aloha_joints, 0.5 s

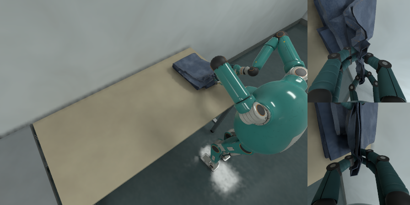R joints 102 62 -110 144 15 -83 120, 451 -143 160, 83 9 -55, 55 3 83, 0, tips 0 -9 146, 12 7 147, -12 7 147. L joints 123 26 -119 130 -157 79 139, 446 -32 157, 83 -26 -50, 48 -15 87, 2, tips 0 11 147, 12 -8 148, -12 -7 148. Torso joints 471. Base. Camera -20 960 1195, 43 -35 -83, -59 -81 3
[2.140, 0.452, -2.078, 2.264, -2.739, 1.385, 2.434, 0.01, 0.000, 0.011, 0.147, 0.012, -0.008, 0.148, -0.012, -0.007, 0.148, 1.782, 1.075, -1.912, 2.517, 0.257, -1.441, 2.097, 0.00, 0.000, -0.009, 0.146, 0.012, 0.007, 0.147, -0.012, 0.007, 0.147, 0.471, 0.000, 0.000, 0.000]

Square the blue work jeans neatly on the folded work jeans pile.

[2.190, 0.475, -2.066, 2.262, -2.682, 1.338, 2.416, 0.00, 0.000, -0.023, 0.125, 0.012, 0.019, 0.133, -0.012, 0.020, 0.132, 2.040, 1.016, -2.135, 2.510, 0.310, -1.348, 2.268, 0.00, 0.000, 0.023, 0.125, 0.012, -0.019, 0.132, -0.012, -0.018, 0.132, 0.473, 0.000, 0.000, 0.000]
